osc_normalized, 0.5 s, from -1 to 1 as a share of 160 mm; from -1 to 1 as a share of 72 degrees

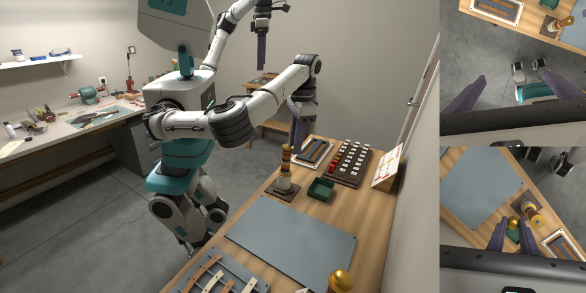R 474 -158 226, 0 0 -100, -24 97 0, 27. L 337 160 439, 0 0 -100, 0 -100 0, 128. Base. Camera 389 -832 604, -22 85 -49, 97 22 -5

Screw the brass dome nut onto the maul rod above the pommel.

[0.017, 0.400, 0.047, -0.002, 0.001, 0.067, 0.99, 0.000, 0.000, 0.000, 0.000, 0.000, 0.000, -1.00, 0.000, 0.000, 0.000]
